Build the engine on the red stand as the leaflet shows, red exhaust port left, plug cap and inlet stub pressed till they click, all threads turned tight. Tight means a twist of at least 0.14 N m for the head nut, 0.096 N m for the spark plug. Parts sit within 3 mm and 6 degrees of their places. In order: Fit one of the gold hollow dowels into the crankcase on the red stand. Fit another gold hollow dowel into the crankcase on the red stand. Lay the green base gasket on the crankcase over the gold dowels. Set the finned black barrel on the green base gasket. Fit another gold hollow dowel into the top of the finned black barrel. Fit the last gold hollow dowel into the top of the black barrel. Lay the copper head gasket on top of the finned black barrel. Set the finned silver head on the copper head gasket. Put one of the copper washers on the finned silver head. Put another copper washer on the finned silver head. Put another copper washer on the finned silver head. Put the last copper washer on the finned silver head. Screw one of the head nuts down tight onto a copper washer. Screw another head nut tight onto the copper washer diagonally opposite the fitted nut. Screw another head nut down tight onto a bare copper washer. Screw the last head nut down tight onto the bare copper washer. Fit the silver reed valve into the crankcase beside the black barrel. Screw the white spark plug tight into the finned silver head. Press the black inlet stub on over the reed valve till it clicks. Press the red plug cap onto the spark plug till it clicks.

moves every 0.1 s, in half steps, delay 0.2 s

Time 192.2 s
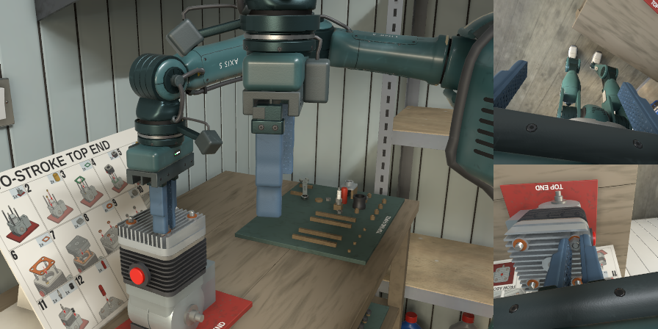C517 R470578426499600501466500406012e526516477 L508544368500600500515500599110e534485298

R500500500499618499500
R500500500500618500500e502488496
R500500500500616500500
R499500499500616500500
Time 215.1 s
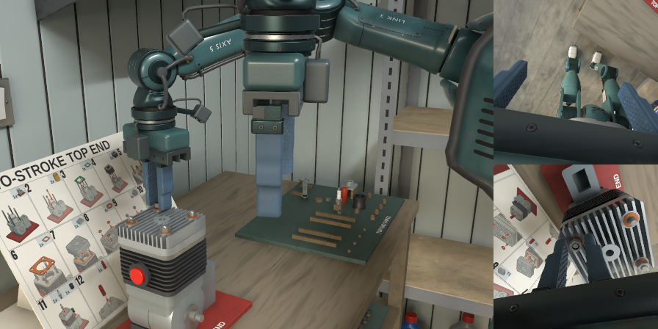C517 R464578449499600500575501434021e530504481 L508544368500600500515500599110e534486298

R500500500500378500500
R500500500500378500500
R500500500500378500500
R500500500500378500500
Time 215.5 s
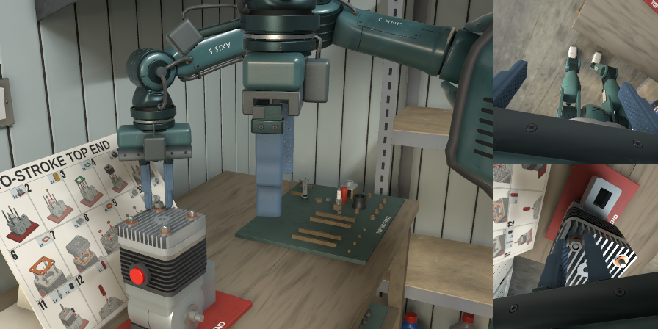C517 R464578449500600500599500515021e529507482 L508544368500600500515500599110e534485298

R500500500500378500500
R500500500499378501500
R500500500499376501500
R500500500501376501500e500506503
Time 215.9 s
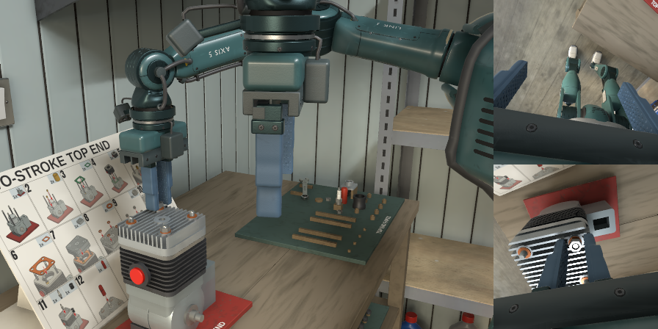C517 R464578449501600501541499591021e529510483 L508544368500600500515500599110e534485298

R500498500501378501500
R500500500500378500500
R500500500500378500500
R499500501500378500500
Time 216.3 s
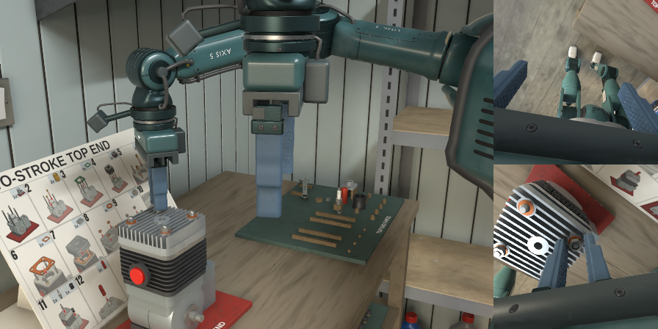C517 R464578449500600502454498589021e529512484 L508544368500600500515500599110e534486298

R500500500500378500500e499504501
R500500500501378501500
R499500499501378501500
R500500500500378500500
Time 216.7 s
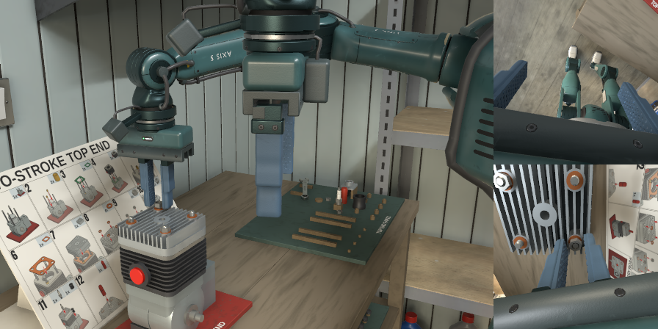C517 R464578449500600502402499520021e529514485 L508544368500600500515500599110e534486298

R500500500500378500500
R500500500500380500500
R500500500500392500500
R500500500500410500479
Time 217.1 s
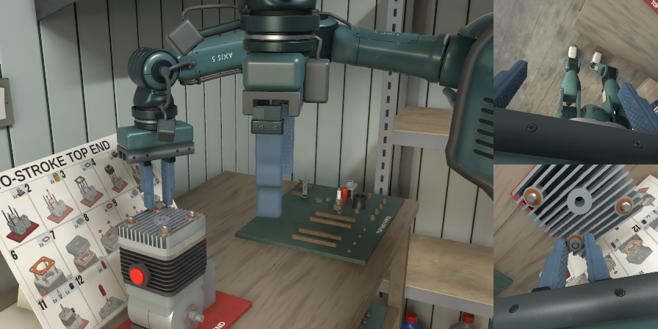C517 R464578449499600501423500436021e529515487 L508544368500600500515500599110e534485298

R500500500500446500500
hold
hold
hold
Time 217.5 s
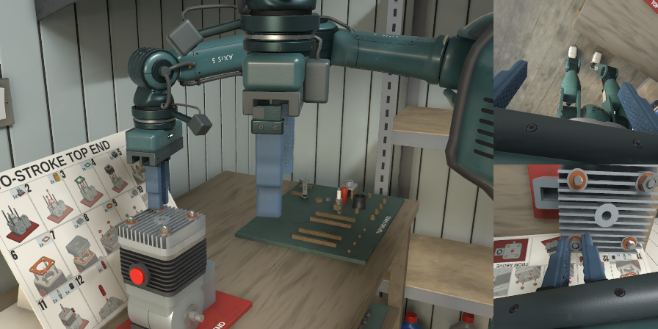C517 R464578449499600500476500403013e529517487 L508544368500600500515500599110e534485298

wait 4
R499498499
hold
hold
R499498499500548500500e497490494
R499498499500596500500
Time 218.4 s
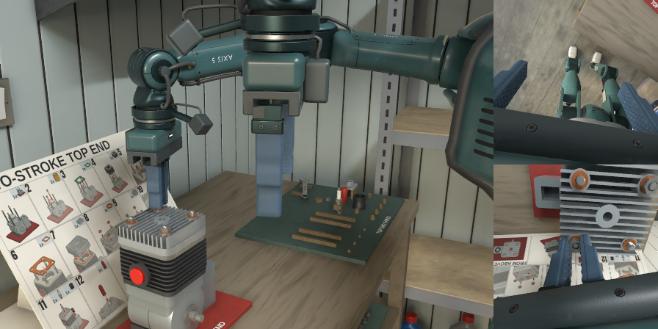C517 R464578449499600500477500403012e529517487 L508544369500600500515500599110e534485298

R499500499500616500500
R499500499500618500500
R499500499500618500500
R499500499500618500500
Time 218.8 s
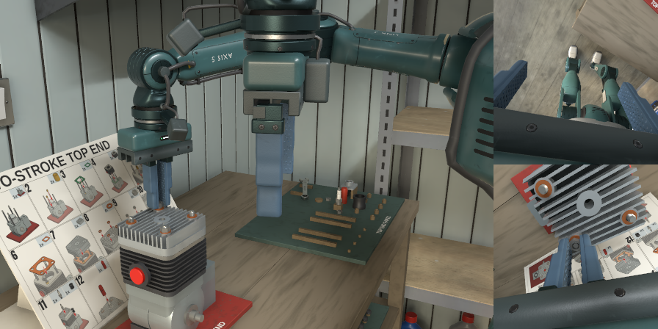C517 R464578449499600501422500437012e529515486 L508544369499600500515500599110e534485298

R499500499500618500500e502484493
R499500499500618500500
R499500499500618500500
R499500499500618500500
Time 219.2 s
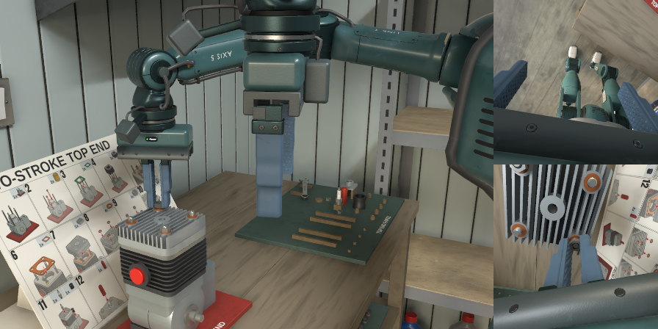C517 R464578449500600502401499517012e529514485 L508544369500600500515500599110e534486298

R499500499500620500500
R499500499500620500500
R499500499500618500500
R499500499500618500500
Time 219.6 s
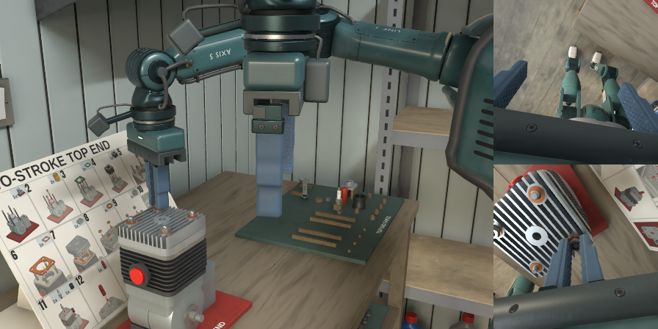C517 R464578449500600502440499580012e529512484 L508544369499600500515500599110e534486298

R499500499500618500500
R499500499500618500500
R499500499500618500500e503482494
R499500499500618500500
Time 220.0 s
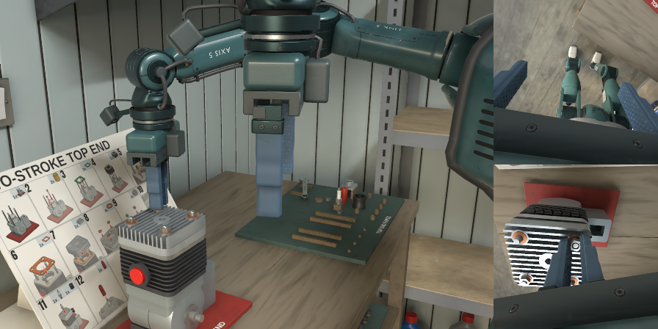C517 R464578449501600501532499595012e529511484 L508544369499600500515500599110e534486298

R499500499500618500500
R500500500500618500500
R500500500500618500500
R500502500500618500500
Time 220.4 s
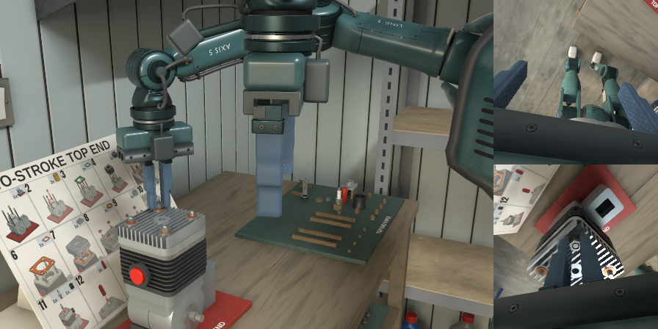C517 R464578449500600500593500538012e529508482 L508544369500600500515500599110e534485298

R500502500500618500500
R500502500500612500500
R500502500500578500500
R500502500500540500510
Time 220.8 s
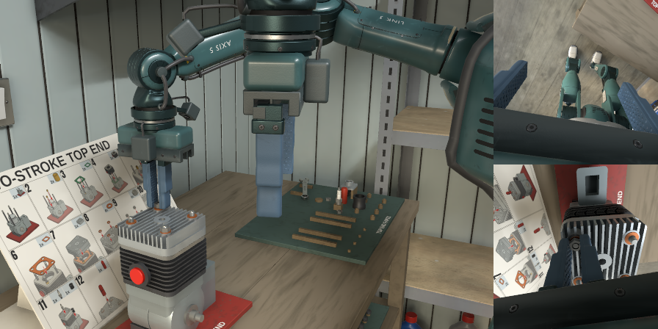C517 R464578449499600500593500464012e529505481 L508544368500600500515500599110e534485298

R500502500500514500509
R500500500
hold
hold
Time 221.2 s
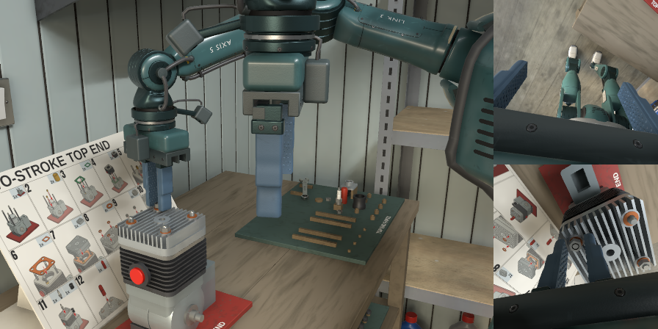C517 R464578449499600500573501432021e530504481 L508544368500600500515500599110e534486298

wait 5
R501502501500452500500
R500500500500402500500
R500500500500380500500
R500500500500378500500e498512504
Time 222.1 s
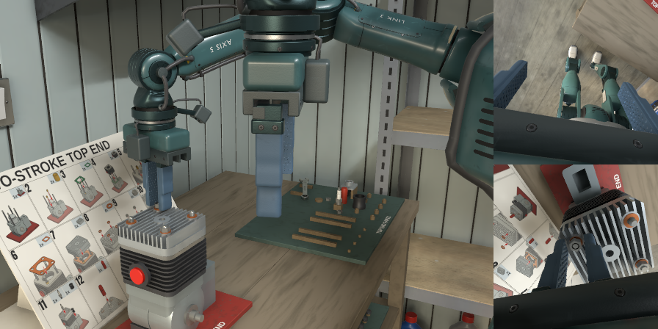C517 R464578449499600500581501442021e530504481 L508544368500600500515500599110e534486298

R500500500500378500500
R499500501501378501500
R499500501500378500500
R500500500500376500500
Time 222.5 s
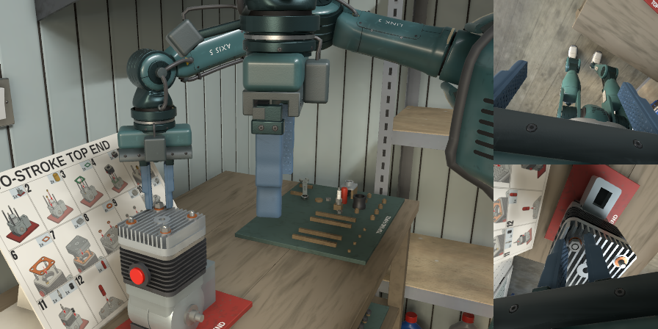C517 R464578449500600500597500526021e529507483 L508544368500600500515500599110e534486298

R500500500500376500500
R500500500500378500500
R500500500500378500500e501502501
R500500500501378501500
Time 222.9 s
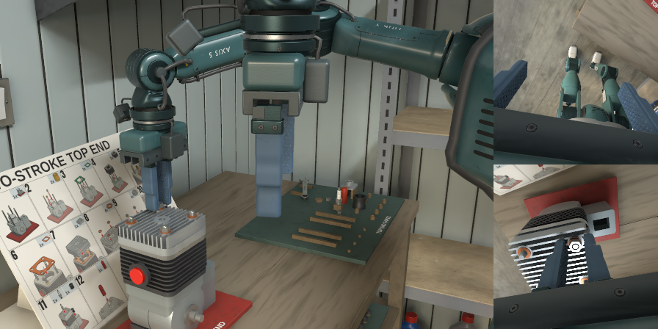C517 R464578449501600501540499592021e529510484 L508544368500600500515500599110e534486298

R499498499500378503500
R500500500500378500500
R499500501500378500500
R500500500500378500500
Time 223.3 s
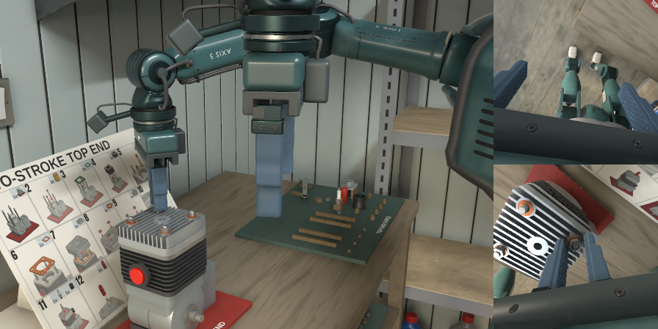C517 R464578449500600502464498593021e529512484 L508544368500600500515500599110e534486298

R500500500500378500500
R500500500500378500500
R500500500500378500500
R500500500501378501500e500502503
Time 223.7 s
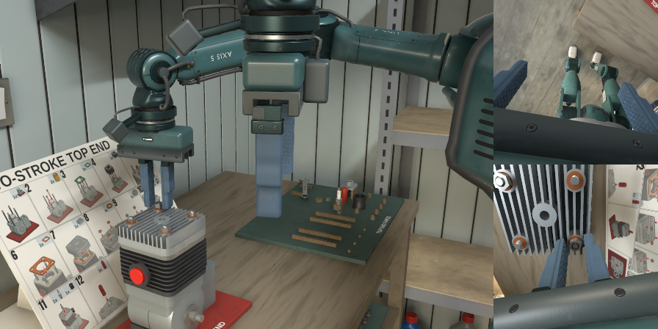C517 R464578449499600502405499530021e529514486 L508544368500600500515500599110e534486298

R499500499501378501500
R500500500500380500500
R500500500500392500500
R500500500500410500479
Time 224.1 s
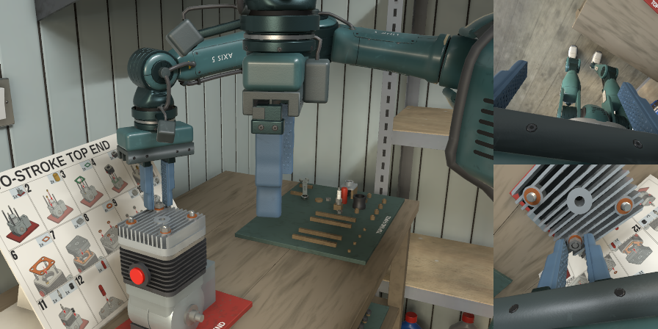C517 R464578449498600501423500436021e529515486 L508544368500600500515500599110e534486298

R500500500501446499500
hold
R500500500500498500500
hold
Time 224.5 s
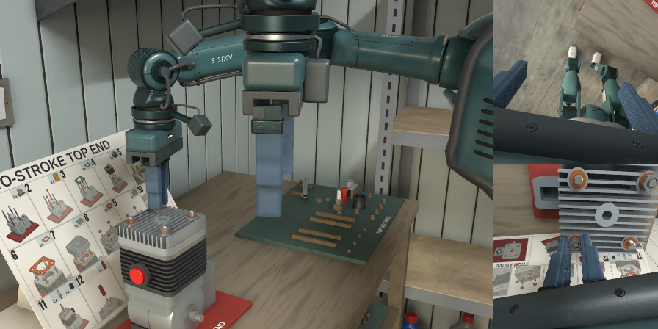C517 R464578449499600501476500403013e529517487 L508544368500600500515500599110e534486298

hold
R500500500500548500500
R500500500500596500500
R500500500500616500500e502484496
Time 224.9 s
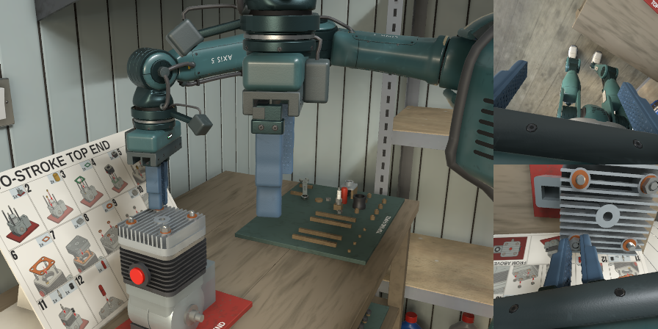C517 R464578449499600501477500403012e529517487 L508544368500600500515500599110e534486298

R500500500500616500500
R500502500500618500500
R500502500500618500500
R500502500500618500500
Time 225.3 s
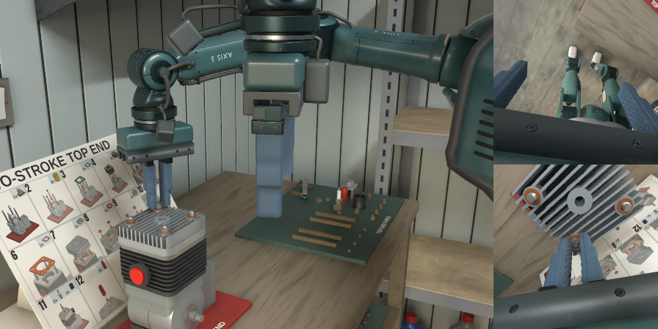C517 R464578449499600501416500445012e529515486 L508544368500600500515500599110e534486298

R499502499500618500500
R499502499500618500500
R499502499500618500500
R499502499500618500500
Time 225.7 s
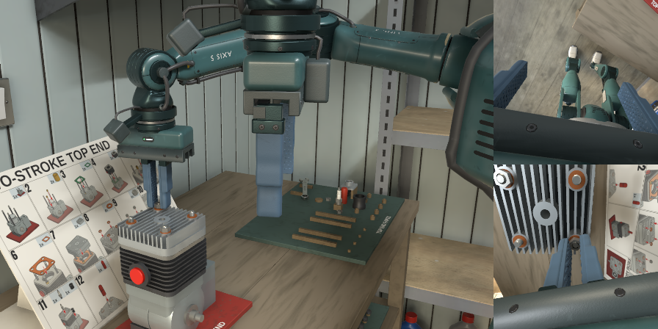C517 R465578449500600502404499528012e529514485 L508544368499600500515500599110e534486298

R499502499500618500500
R499502499499618501500e500488497
R497502500499618501500
R497502500500618500500
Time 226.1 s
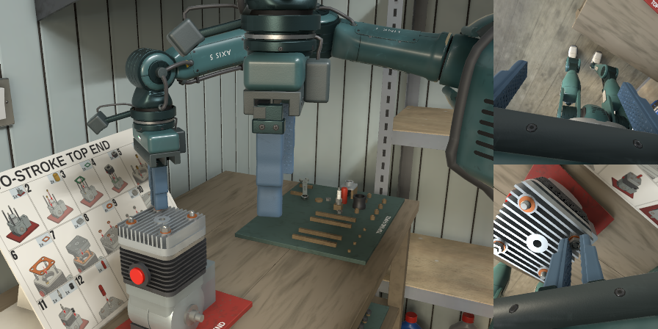C517 R465578449501600502469499595012e529512484 L508544368499600500515500599110e534486298

R497502500500618500500
R499502501500618500500
R499502501500618500500
R499502501500618500500e502482493
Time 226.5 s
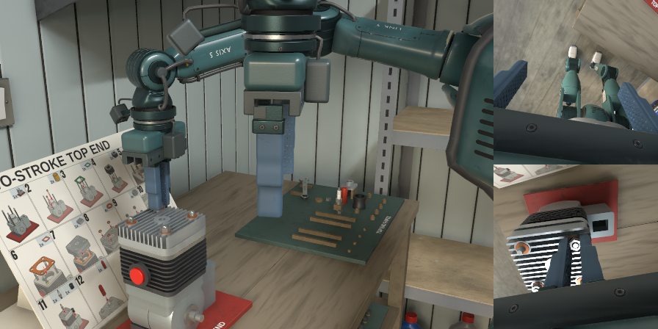C517 R465578449501600501543499590012e529510484 L508544368499600500515500599110e534486298

R499502501500618500500
R499502501500618500500
R499502501500618500500
R500504503500618500500
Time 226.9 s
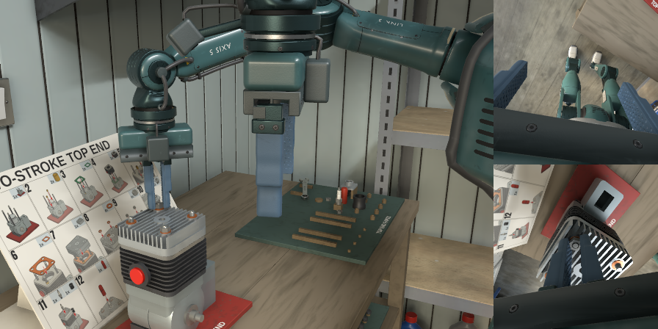C517 R464578449500600500599500516012e529507482 L508544368499600500515500599110e534486298

R500504503500610500500
R501504501500578500500
R501504501500540500510
R501504501500514497509
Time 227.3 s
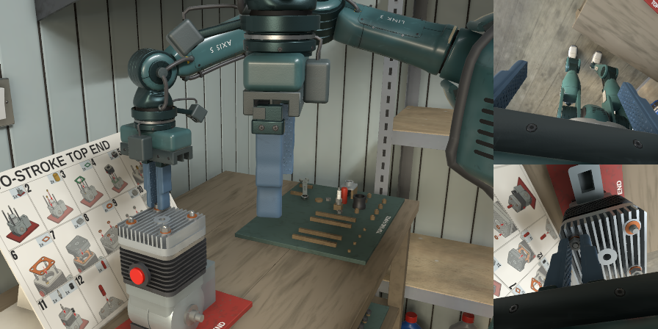C517 R464578449499600500584501446012e530504481 L508544368500600500515500599110e534486298

hold
R500498500500500500500
R500498500
hold
